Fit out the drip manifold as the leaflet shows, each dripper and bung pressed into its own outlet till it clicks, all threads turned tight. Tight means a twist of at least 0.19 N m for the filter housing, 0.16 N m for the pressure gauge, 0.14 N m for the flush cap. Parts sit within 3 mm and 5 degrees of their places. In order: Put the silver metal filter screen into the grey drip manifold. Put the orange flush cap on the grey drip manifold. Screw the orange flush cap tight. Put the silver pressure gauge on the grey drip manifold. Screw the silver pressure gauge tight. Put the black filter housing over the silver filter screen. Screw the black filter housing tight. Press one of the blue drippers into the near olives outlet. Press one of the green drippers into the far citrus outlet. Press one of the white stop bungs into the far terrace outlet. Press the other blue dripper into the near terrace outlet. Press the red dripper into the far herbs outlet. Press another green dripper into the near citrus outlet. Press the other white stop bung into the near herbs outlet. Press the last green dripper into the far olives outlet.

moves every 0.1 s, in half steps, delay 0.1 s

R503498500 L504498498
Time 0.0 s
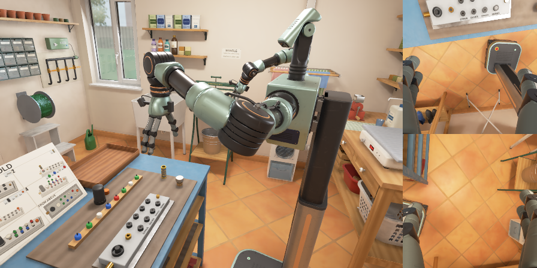C523 R554595612471590532513470595126t500425646i512574647m488574647e646518606 L471577419500600500546500589126t500575645i512426647m488426647e525544367

L503500500
L503502503503498500500
L504504508504496498500
L505508517507494498500
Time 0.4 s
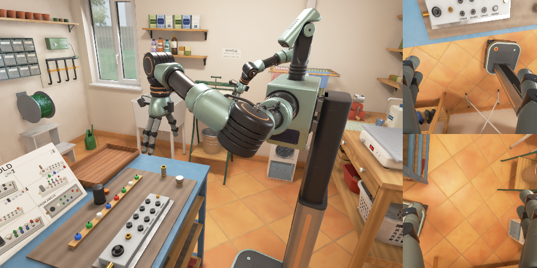C523 R554595612471590532513471595126t500425646i512574647m488574647e646517606 L471578420500600501546499589126t500575645i512426647m488426647e525545367

L506510521510492498500
L507514529515490494500
L507516536516486493500
L508518540519482490500
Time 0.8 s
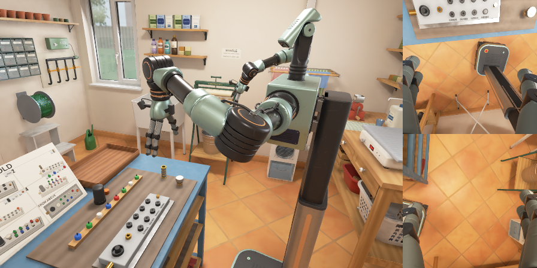C523 R554595612471590532513471595126t500425646i512574647m488574647e646517606 L471581426504599510539490591126t500575645i512426647m488426647e523548367

L512520549523480488500
L513520554525476485500e489530504
L514518558525474482500
L516518562526470477500
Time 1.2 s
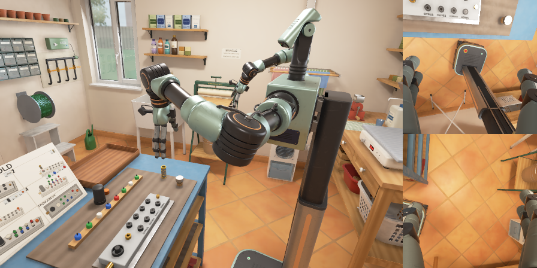C523 R554595612471590532513471595126t500425646i512574647m488574647e646518606 L473585437511596526522472593126t500575645i512426647m488426647e522551368

L518516569530468473500
L520512573532464467500
L520506573532462461500e493540505
L520500573531460456500
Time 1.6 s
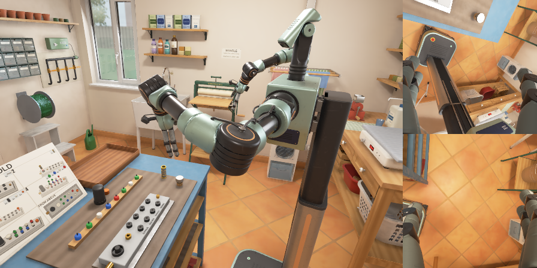C523 R554595612471590532513470595126t500425646i512574647m488574647e646518606 L477588452521584550491451587126t500575645i512426647m488426647e520558369

L520494573530458450500
L519490572530456444500
L516486569531456437500
L509480564528456430500
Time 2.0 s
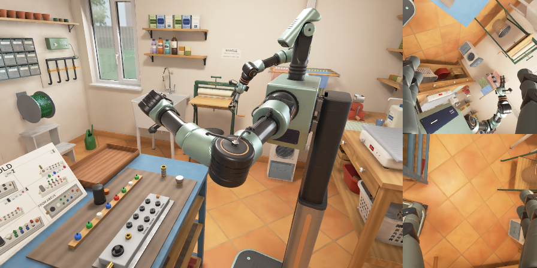C523 R554595612471590532513470595126t500425646i512574647m488574647e646517606 L481586468529561574446446565126t500575645i512426647m488426647e519566370

L503476559529456423500
L497472552527458416500
L489474542526460411500
L480474538527462403500
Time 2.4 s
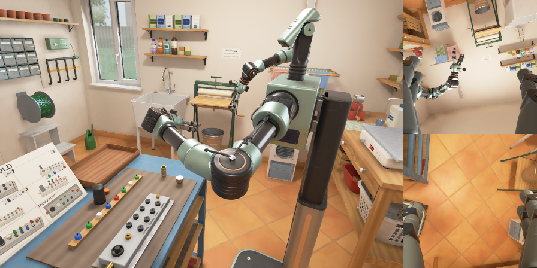C523 R554595612471590532513471595126t500425646i512574647m488574647e646518606 L481581481528526592408481533126t500575645i512426647m488426647e520576372

L470476530528464399500
L464474522534466388500
L462476515540472388500
L458480507540474394500
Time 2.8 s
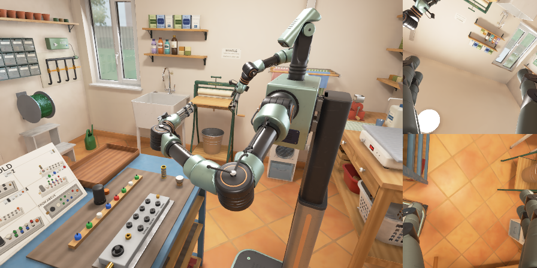C523 R554595612471590532513471595126t500425646i512574647m488574647e646518606 L473575488508488599414550513126t500575645i512426647m488426647e524587373

L450492501537472404500
L440506495532468420500
L429516492526464436500
L428522487520462447500
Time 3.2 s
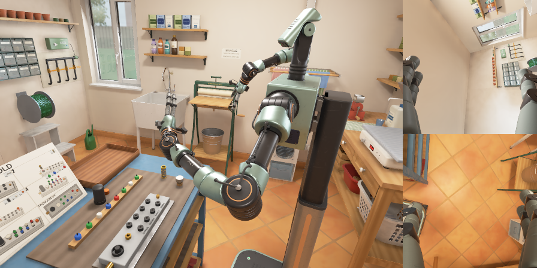C523 R554595612471590532513470595126t500425646i512574647m488574647e646517606 L460574488472469591459590518126t500575645i512426647m488426647e530597376

L432528486518462450500
L440536485518466450500
L447544483518468450500
L457550480516470449500
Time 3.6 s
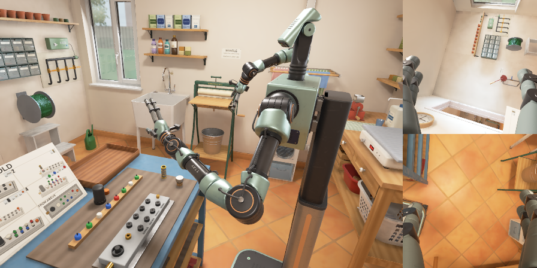C523 R554595612471590532513470595126t500425646i512574647m488574647e646517606 L445581484439475575490596524126t500575645i512426647m488426647e534609383

L468554482516472449500
L476558485516474449500
L482562488515476450500
L488566490515476450500
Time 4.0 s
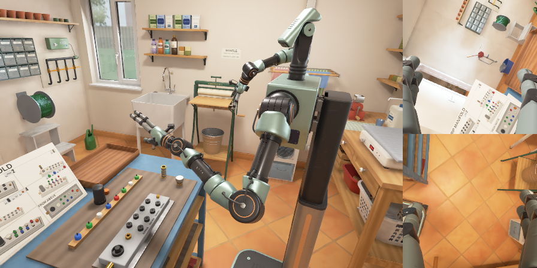C523 R554595612471590532513471595126t500425646i512574647m488574647e646517606 L437594481419494559520591537126t500575645i512426647m488426647e538619392

L492568491516478451500
L497566495516480451500
L501566498515480453500
L507564504515482456500
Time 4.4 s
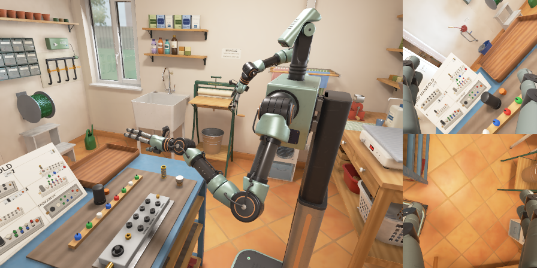C523 R554595612471590532513471595126t500425646i512574647m488574647e646517606 L435609479413519546543574552126t500575645i512426647m488426647e542626402

L514560509515484456500
L518556512514486457500
L521548515512490463500
L524542515509490466500
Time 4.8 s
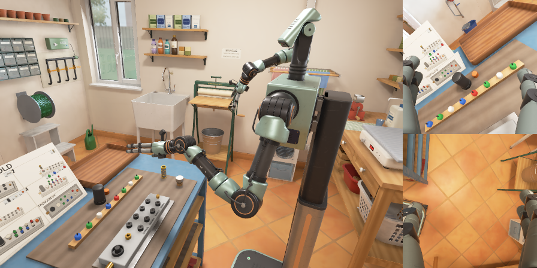C523 R554595612471590532513471595126t500425646i512574647m488574647e646517606 L438623482418541540556552564126t500575645i512426647m488426647e544631413

L526538516510492469500
L526534516508494471500
L524528515507494475500
L523522513506494479500
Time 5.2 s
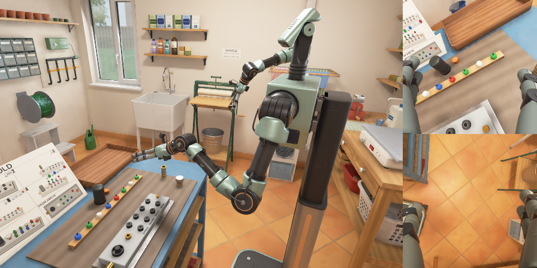C523 R554595612471590532513471595126t500425646i512574647m488574647e646517606 L443631485426556538562534570126t500575645i512426647m488426647e545633421

L520518511504496483500
L515514510504498485500
L512508507503498490500
L510504503502498491500
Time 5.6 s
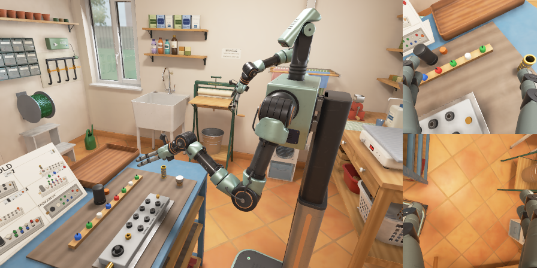C523 R554595612471590532513471595126t500425646i512574647m488574647e646518606 L447635488432563539564524573126t500575645i512426647m488426647e546634426

L506502499501500496500
hold
hold
hold
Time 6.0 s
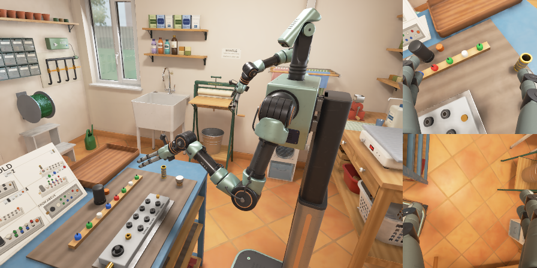C523 R554595612471590532513471595126t500425646i512574647m488574647e646518606 L448636489434564539564522574126t500575645i512426647m488426647e546635427

hold
hold
L503496497
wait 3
B500497503
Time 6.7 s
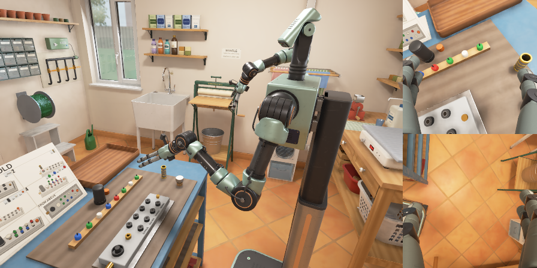C523 R554595612471590532513471595126t500425646i512574647m488574647e646518606 L448636489434564539564522574126t500575645i512426647m488426647e546635427

B499487514
B497472532
B497456549
B497448558
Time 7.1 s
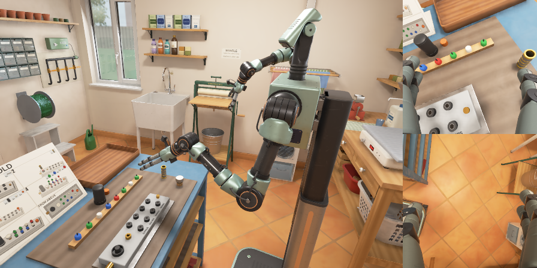C523 R549594613469590531507470595126t500425646i512574647m488574647e644518612 L451636483432564535559521578126t500575645i512426647m488426647e551635429

B497446560
B496451555
B497462543
B499477526
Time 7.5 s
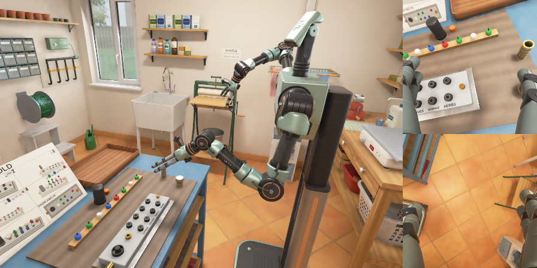C523 R540596625464590524491471595126t500425646i512574647m488574647e631517636 L465635480427564522546522586126t500575645i512426647m488426647e572635439

hold
hold
hold
hold
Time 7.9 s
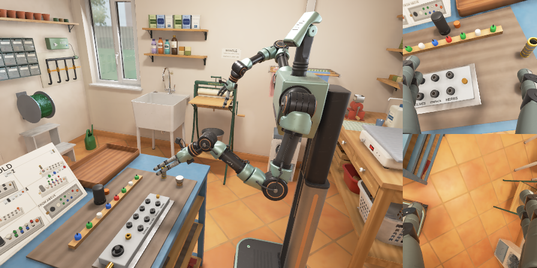C523 R537595624464590524488470595126t500425646i512574647m488574647e627516641 L466636476426564520543522588126t500575645i512426647m488426647e576634442

hold
hold
hold
hold
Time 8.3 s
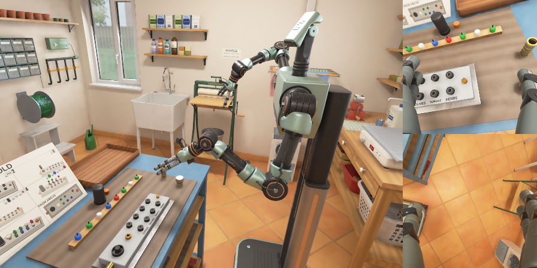C523 R537595624464590523489471595126t500425646i512574647m488574647e627518641 L466636477426564520543522587126t500575645i512426647m488426647e576635443

hold
hold
L501504521503506500500t500497500i500503500m500503500
L499514546505512497500t500488500i500512500m500512500
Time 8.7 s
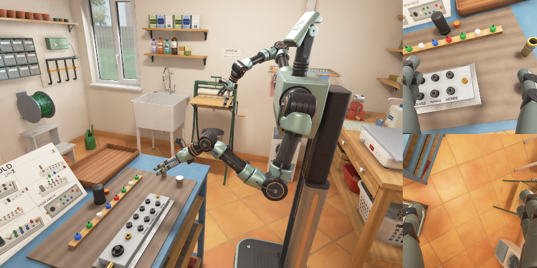C523 R537595624464590524489470595126t500425646i512574647m488574647e627518642 L466636477426564521544522587126t500575645i512426647m488426647e576635443

L495536566509522495500t500488500i500512500m500512500
L492558579515530494500t500490500i500511500m500511500
L491574583522536495500t500493500i500511500m500511500
L491576583524538496500t500494500i500511500m500511500
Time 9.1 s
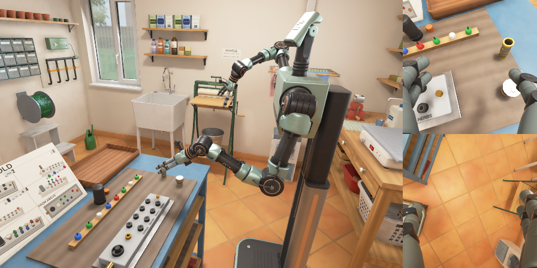C523 R537595624464590524489471595126t500425646i512574647m488574647e627517641 L465645493434565538559513580105t500562646i512440647m488440647e576635451

L492570579523536498500t500494500i500511500m500511500
L492556571518528500500t500494500i500511500m500511500
L492538558513520503500t500493500i500511500m500511500
L496522543509512502500t500492500i500511500m500511500
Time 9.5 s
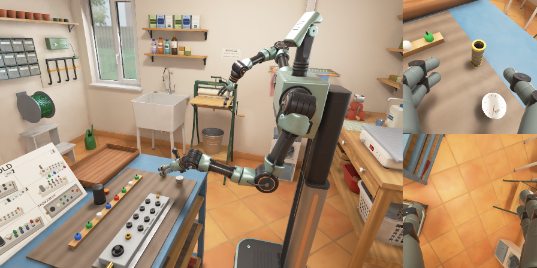C523 R537595624464590524489471595126t500425646i512574647m488574647e627518641 L463659509446558561576501565084t500554646i512454647m488454647e572635455

L499510523t500491500i500512500m500512500
L501500506t500491500i500512500m500512500
Lt500491500i500505500m500505500
Lt500491500i500505500m500505500
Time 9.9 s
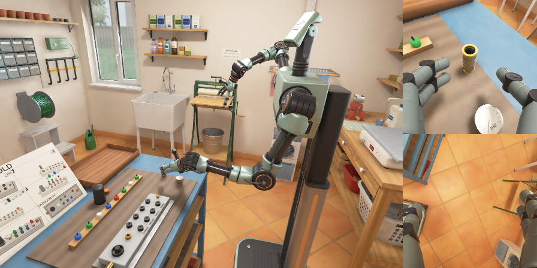C523 R537595624464590524489471595126t500425646i512574647m488574647e627518642 L462661514448556565578500562060t500544646i512467647m488467647e570634459

Lt500489500
Lt500495499i500506499m500506499
Lt500480495i500517496m500517496
L500500500t500494499i500503499m500503499
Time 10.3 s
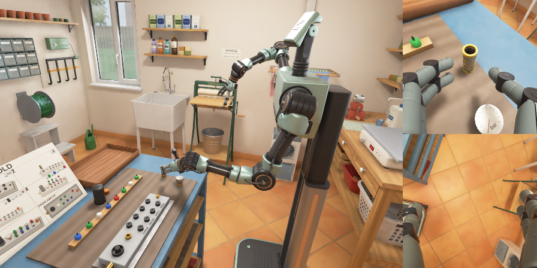C523 R537595624464590524489471595126t500425646i512574647m488574647e627518642 L462661514448556565578500562045t500534646i512472647m488472647e570634459

L487514513t500500501i500495501m500495501
L474528528i500491502m500491502
L467536537t500504501
L468534539t500496500i500504500m500504500
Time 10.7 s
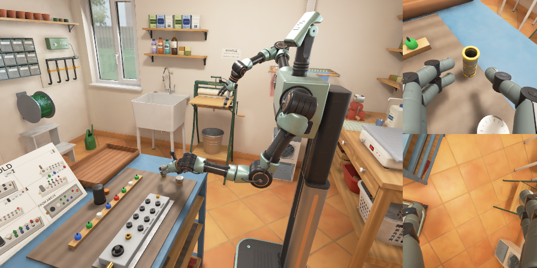C523 R537595624464590524489471595126t500425646i512574647m488574647e627518642 L458665518449556565578500562042t500530646i512471647m488471647e567633461

L476526532t500497499i500503499m500503499
L485516521t500493499i500505499m500505499
L494506508t500499500i500501500m500501500
Lt500497500i500502500m500502500
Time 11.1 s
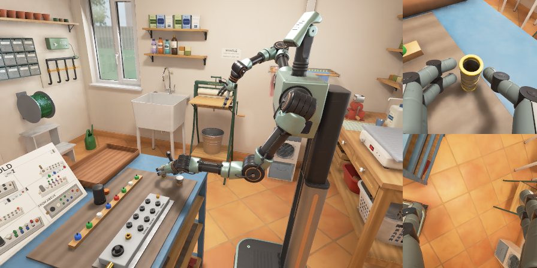C523 R537595624464590524489471595126t500425646i512574647m488574647e627518642 L453671525448556565578500562034t500526645i512475646m488475646e561630467

Lt500500501i500501501m500501501
Lt500498500i500501500m500501500
Lt500498500i500502500m500502500
Lt500495500i500505500m500505500
hold
